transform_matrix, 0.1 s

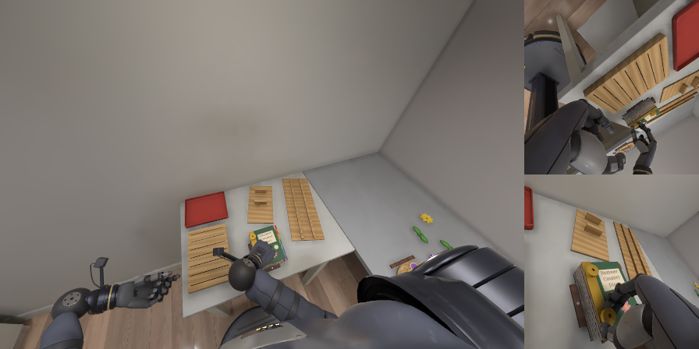R 333 -80 72, 0 -1 -100, 68 -74 1, 18, tips 15 31 124, 24 63 125, 6 64 125, -10 43 56, -22 42 51. L 345 202 151, 0 -98 17, 0 17 98, 19, tips 15 -23 124, 15 -71 125, 7 -43 74, -10 -40 66, -21 -39 59. Base. Camera 126 -24 771, 64 -21 -74, -31 -95 0
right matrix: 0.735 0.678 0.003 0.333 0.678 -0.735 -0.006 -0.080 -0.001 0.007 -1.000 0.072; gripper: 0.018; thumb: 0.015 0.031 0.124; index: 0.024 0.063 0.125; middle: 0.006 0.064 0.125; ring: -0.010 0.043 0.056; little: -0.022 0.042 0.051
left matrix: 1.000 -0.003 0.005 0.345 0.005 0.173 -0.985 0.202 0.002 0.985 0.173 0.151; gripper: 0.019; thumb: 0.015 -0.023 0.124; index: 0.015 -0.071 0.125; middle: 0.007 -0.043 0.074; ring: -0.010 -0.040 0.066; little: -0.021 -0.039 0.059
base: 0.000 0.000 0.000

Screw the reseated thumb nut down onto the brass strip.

right matrix: 0.740 0.672 0.000 0.333 0.672 -0.740 -0.009 -0.080 -0.006 0.006 -1.000 0.073; gripper: 0.020; thumb: 0.015 0.029 0.124; index: 0.024 0.064 0.125; middle: 0.006 0.066 0.125; little: -0.021 0.041 0.051
left matrix: 1.000 -0.003 0.005 0.345 0.005 0.172 -0.985 0.201 0.002 0.985 0.172 0.152; little: -0.021 -0.039 0.060
